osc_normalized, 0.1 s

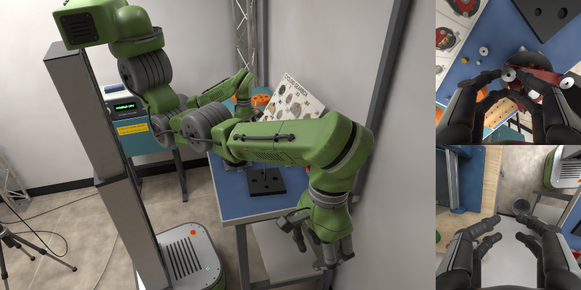R 262 -716 279, 0 0 -100, 0 100 0, 25, tips 18 -20 146, 18 21 146, -18 21 146, -18 -20 147. L 448 -48 123, -1 0 -100, -91 -42 1, 20, tips 19 18 147, 18 -18 147, -18 -6 142, -18 6 142. Base. Camera 9 -951 759, 27 79 -56, 92 -38 -11

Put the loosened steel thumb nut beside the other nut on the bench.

[0.000, 0.000, 0.000, 0.000, 0.000, 0.000, 0.61, 0.000, 0.000, 0.000, 0.000, 0.000, 0.000, 0.000, 0.000, 0.000, 0.000, 0.000, 0.000, 0.002, 0.000, 0.038, 0.000, 0.004, -0.003, 0.92, 0.000, 0.000, 0.000, 0.000, 0.000, 0.000, 0.000, 0.000, 0.000, 0.000, 0.000, 0.000, 0.000, 0.000, 0.000]
